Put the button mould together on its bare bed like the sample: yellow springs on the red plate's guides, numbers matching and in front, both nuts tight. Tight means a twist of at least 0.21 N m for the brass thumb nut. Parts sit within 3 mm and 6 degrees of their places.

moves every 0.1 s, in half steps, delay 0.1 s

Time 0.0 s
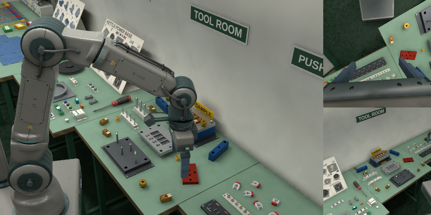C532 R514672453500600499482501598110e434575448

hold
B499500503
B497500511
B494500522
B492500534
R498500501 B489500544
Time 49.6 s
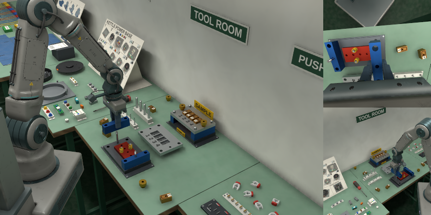C532 R454707548500600499445501583023e407579520

R500498500
hold
hold
hold
R502500499502500499500
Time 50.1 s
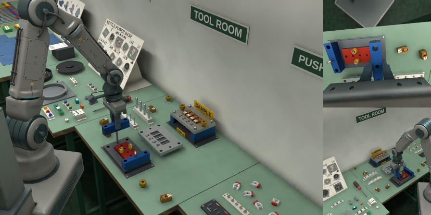C532 R454707548500600499444501583023e407579520

R503504501
R501510502
R500518500
R500528500
R502534499
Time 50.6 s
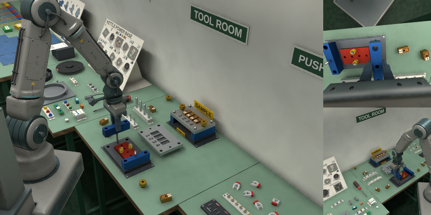C532 R455711548500600500444500583023e410581523

R500538500
R500540500
R500540500
R501538497
R499526498
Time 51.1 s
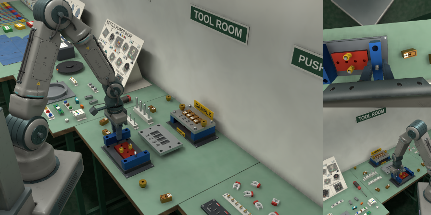C532 R455722548500600500444500583023e417586530

R500512500
hold
R500500500
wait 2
R500500500500500500511
hold
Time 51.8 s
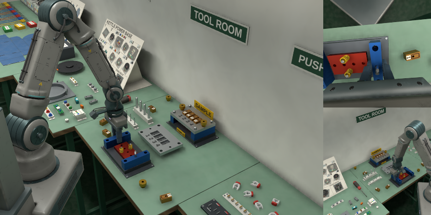C532 R455724548501600500444500583023e418587531

hold
hold
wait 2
R500480500
R502460503
R513442523500490500500
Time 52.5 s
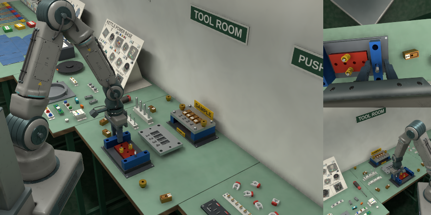C532 R455720548501600500444500583034e415585529

R529434546500478500500e470486491
R546444568500466500500
R554462582498460501490
R561480589498456501500
R563488593500456500500
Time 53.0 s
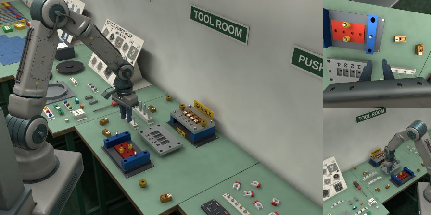C532 R467707567500600500421500562024e415586533

R562494591500456500500
R559500590500456500500
R557510587502456499500
R553514578503462501500
R536516553501474502500
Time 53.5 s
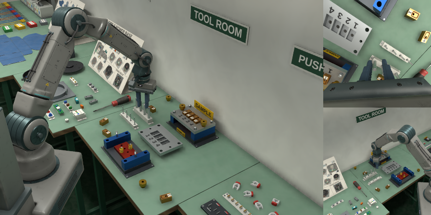C532 R483708590499600499403500526024e427599544

R520516530502486499500
R508510512502494499500
hold
hold
hold
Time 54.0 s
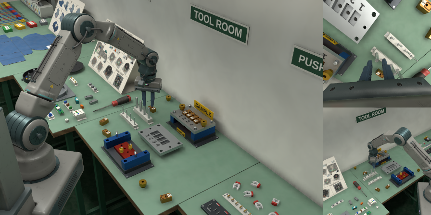C532 R485710594499600500402499520024e430603547

hold
hold
R500512500
R502524499
R502528499
R502526499
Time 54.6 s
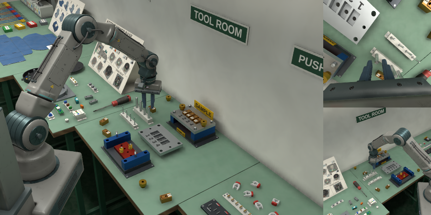C532 R486714594499600500402499520024e431604548

R500518500
R500512500
hold
hold
R500500500499500498476
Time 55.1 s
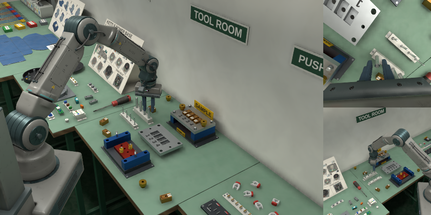C532 R486717594499600500402499520024e432606549

hold
R500500500500500500500
hold
hold
hold
R500478500
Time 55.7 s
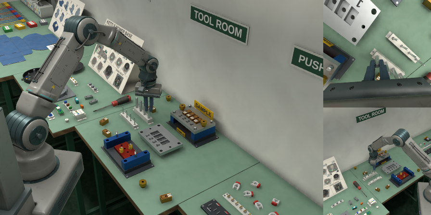C532 R486717594500600499402500520010e432606549

R498458497
R485450474
R469456448
R458464424
R451470410
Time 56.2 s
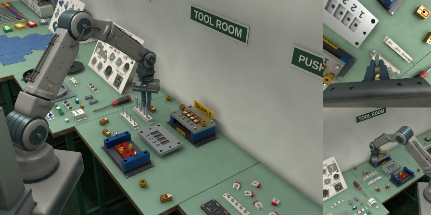C532 R481707587500600500402500520010e426595540

R446476403
R446480403
R450486408
R454492418
R467498440
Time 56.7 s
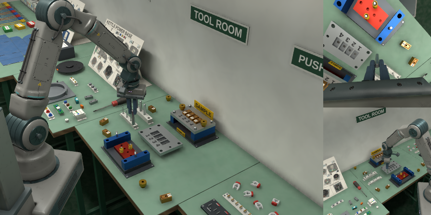C532 R468702561500600500402500520010e416582522

R480502463
R492504484
hold
hold
hold
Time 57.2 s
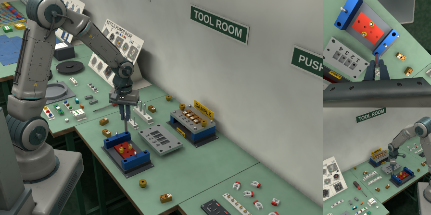C532 R464702554500600500402500520010e414580520

R502502499
R501504497
R499510498
R500518500
R500526500
R500530500
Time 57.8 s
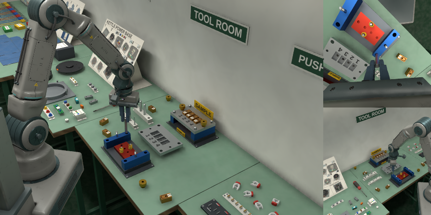C532 R464706554499600500402500520010e416581522

R500532500
R500532500
R500532500
R500532500
R500524500
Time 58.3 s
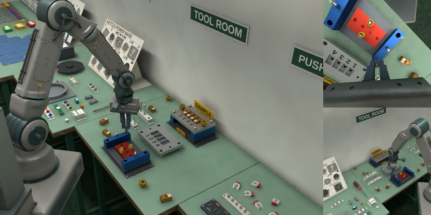C532 R464714554499600500402500520010e421585527

R500512500
R500504500
hold
hold
R500500500500500500511
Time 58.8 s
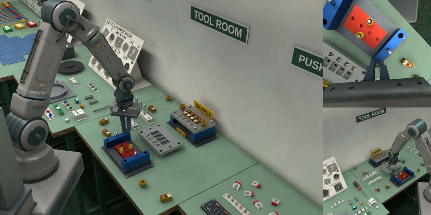C532 R464717554499600500402500520010e422586527

hold
hold
hold
hold
hold
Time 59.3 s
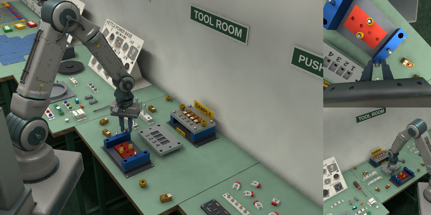C532 R464717554499600500402500520021e422586527

hold
hold
R499482498
R502466503
R510464525
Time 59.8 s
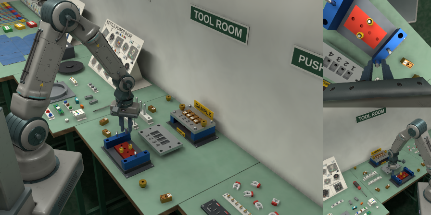C532 R464715554499600500402500520021e420584526

R518472551
R526480574e498518536
R531486585500500500503
R533492594
R535496594
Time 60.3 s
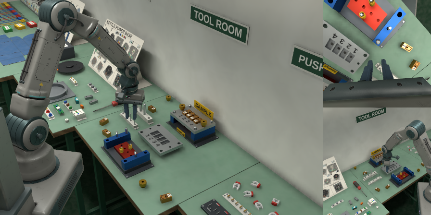C532 R470708571500600499402500520024e420589535

R534500593
R531502592
R530506586
R527508576
R521508551
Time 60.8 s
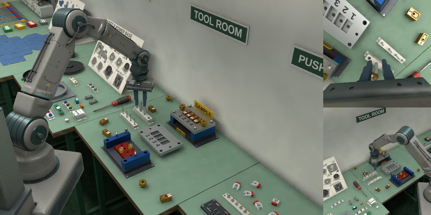C532 R479709596500600499402500520024e426602548

R510508529
R505504511
R502502503
R500500500
hold
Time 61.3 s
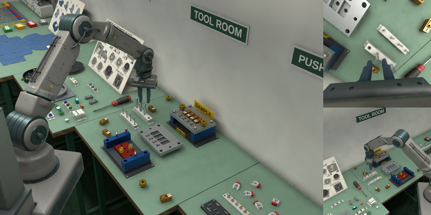C532 R481710602500600499402500520024e427605550

R500502500
R500512500
R500522500
R500528500
R500526500
R500518500
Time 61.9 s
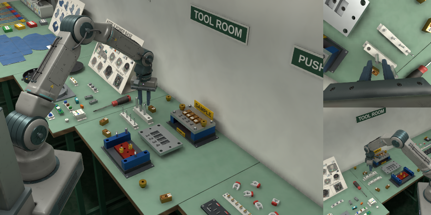C532 R481715602500600499402500520024e429607552

R500510500
hold
R500502500
R500500500500500500475
hold
hold
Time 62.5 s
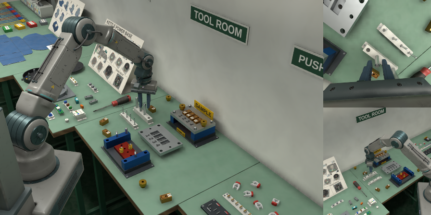C532 R481717602500600499402500520024e429608552

hold
hold
hold
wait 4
R500480500
R498456497
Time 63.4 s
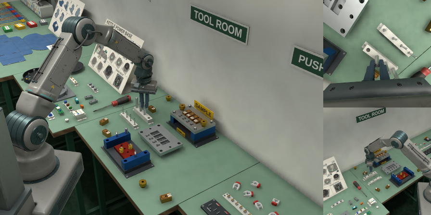C532 R481717602500600499402500520010e429607552

R487440477
R472440456
R462446437
R455456424
R451466417
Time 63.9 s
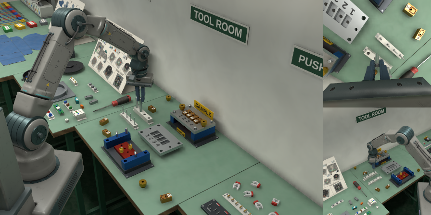C532 R475702591500600500402500520010e420592539

R450472416
R450476416
R449480414
R449486414
R447490412
